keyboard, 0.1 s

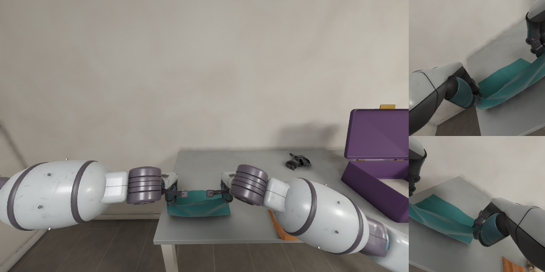R 91 474 439, -1 99 13, 0 -13 99, 0, tips 21 55 150, 31 70 154, 6 67 152. L -130 475 437, 0 99 13, 0 13 -99, 0, tips 20 -48 154, 30 -60 154, 6 -62 155. Base. Head 0 24. Camera 1391, 0 41 91, 100 0 0

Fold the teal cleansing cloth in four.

R> r1 w5 k3 L> r1 w6 k2
